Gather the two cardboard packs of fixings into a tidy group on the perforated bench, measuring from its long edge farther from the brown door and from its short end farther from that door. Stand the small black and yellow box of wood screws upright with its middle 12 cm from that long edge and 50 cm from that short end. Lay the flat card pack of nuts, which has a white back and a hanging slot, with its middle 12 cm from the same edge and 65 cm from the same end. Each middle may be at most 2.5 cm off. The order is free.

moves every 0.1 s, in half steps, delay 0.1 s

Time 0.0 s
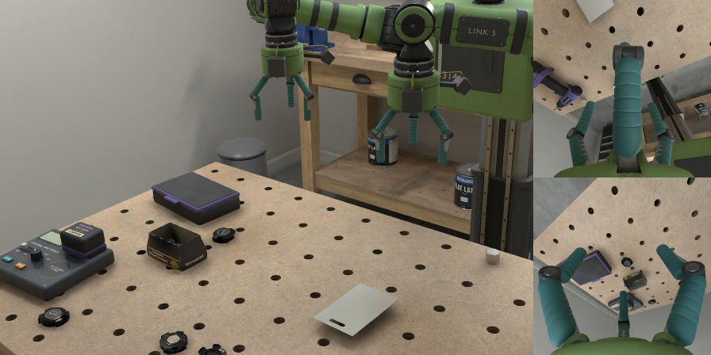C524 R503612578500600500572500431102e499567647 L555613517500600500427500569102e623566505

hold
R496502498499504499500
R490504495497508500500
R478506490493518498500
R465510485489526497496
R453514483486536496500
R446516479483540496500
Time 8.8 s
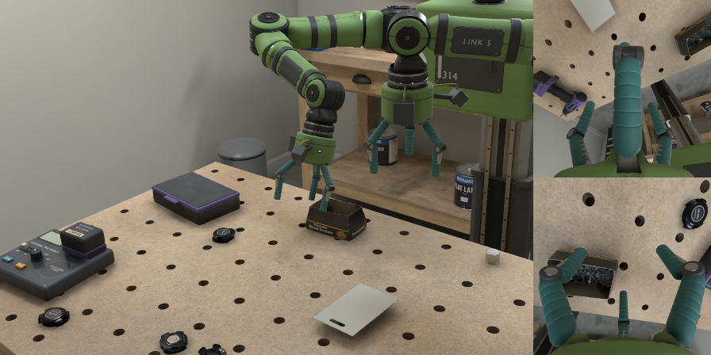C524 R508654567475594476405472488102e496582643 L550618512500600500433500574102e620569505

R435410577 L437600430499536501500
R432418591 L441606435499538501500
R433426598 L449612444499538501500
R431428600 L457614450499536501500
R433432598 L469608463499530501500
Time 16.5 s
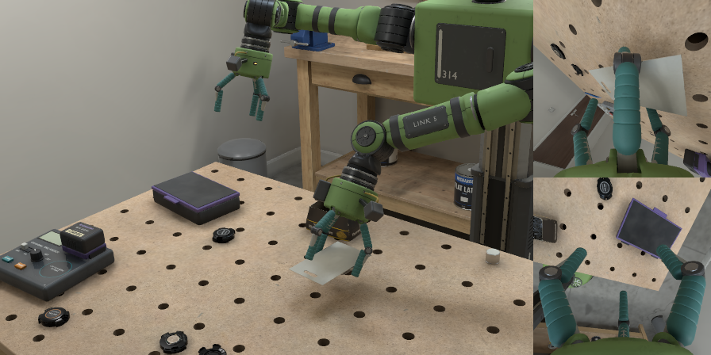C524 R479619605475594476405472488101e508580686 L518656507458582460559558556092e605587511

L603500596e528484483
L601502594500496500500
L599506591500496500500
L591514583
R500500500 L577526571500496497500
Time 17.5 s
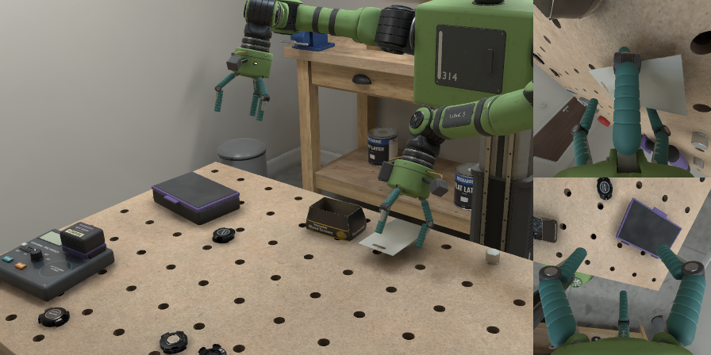C524 R479619605475594476405472488101e508581686 L550664537460582458557557559092e611590508

hold
L500502500
L500502500500500500500
hold
hold
hold
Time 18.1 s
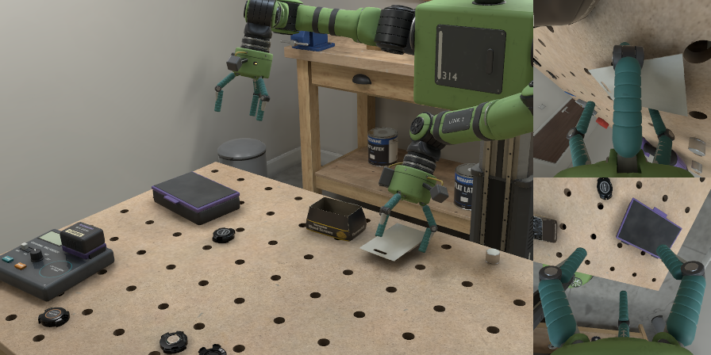C524 R479620605475594476405472488101e508581686 L550666537460582459557557559102e610591508

L501488501
L503474503
L504446504
L504424507
L498404507
L490396507
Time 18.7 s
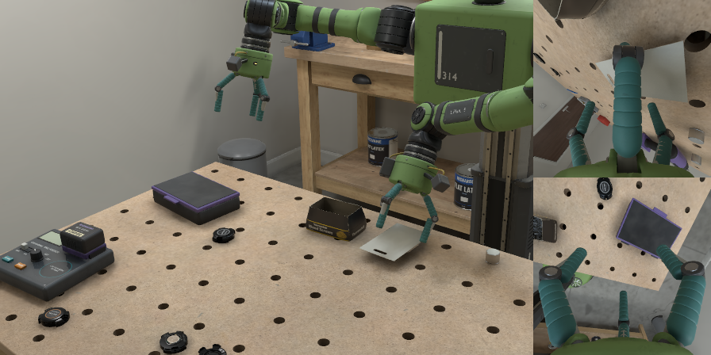C524 R479620605475594476405472488101e508581686 L551659538460582459557557559102e611587508

L481404503e501438504
L476422500e497444508
L476446497e497464506
L480464499e495476507
L489482499
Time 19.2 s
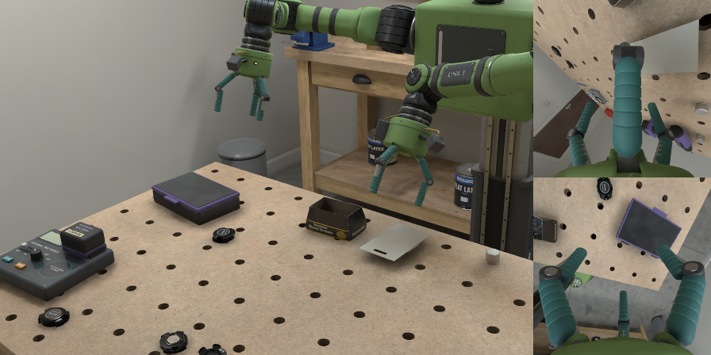C524 R479619605475594476405472488102e508580686 L548642538460582459557557559102e611575508

hold
hold
hold
hold
hold
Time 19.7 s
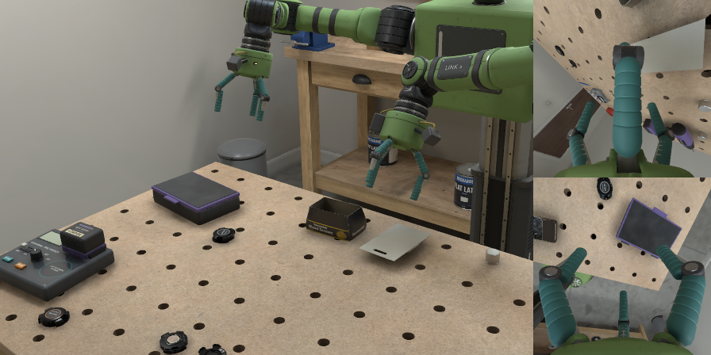C524 R479620605475594476405472488102e508581686 L546639538461582459557557559102e611574509

L500500500
hold
hold
hold
hold
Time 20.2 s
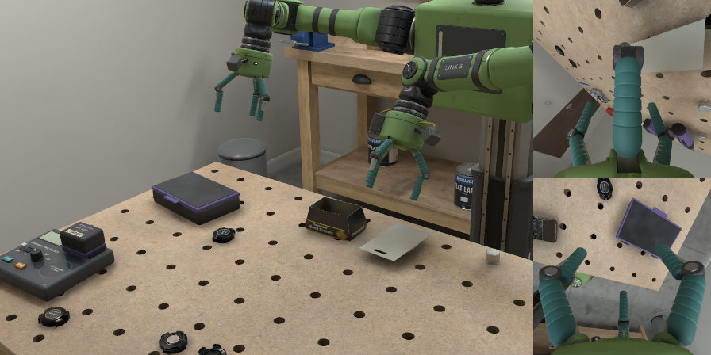C524 R479619605475594476405472488101e508581686 L546639538461582459557557559102e611574509

done
